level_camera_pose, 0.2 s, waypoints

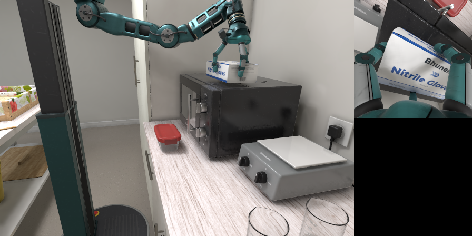R 208 79 801, -6 100 3, -22 -4 98, 129, tips 0 -65 155, 52 30 154, -81 47 144. Camera 403, 0 32 95, 100 0 0
R552520450494600503478496598129t500500500i500500500m500500500

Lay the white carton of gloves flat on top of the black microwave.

R552523451494600504478495597114t501512501i475482497m515495507
